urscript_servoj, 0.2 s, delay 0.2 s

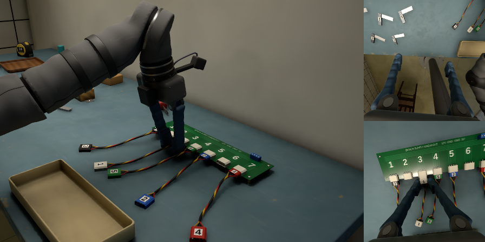R joints 42 -12 26 78 18 -126 36, 646 -314 23, 19 -6 -98, -27 -96 0, 19. L joints 94 24 -81 100 138 -124 98, 489 46 254, 0 0 -100, -38 -92 0, 124. Camera 121 -682 359, 77 50 -40, 55 -84 0
servoj([0.7386, -0.2018, 0.4595, 1.3635, 0.3200, -2.2011, 0.6292]) # right
rq_move(215) # right
servoj([1.6387, 0.4104, -1.4162, 1.7469, 2.4160, -2.1589, 1.7082]) # left
rq_move(0) # left

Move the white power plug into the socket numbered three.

servoj([0.7692, -0.1756, 0.4503, 1.2973, 0.3172, -2.1639, 0.6316]) # right
rq_move(255) # right
servoj([1.6371, 0.4083, -1.4163, 1.7413, 2.4154, -2.1598, 1.7053]) # left
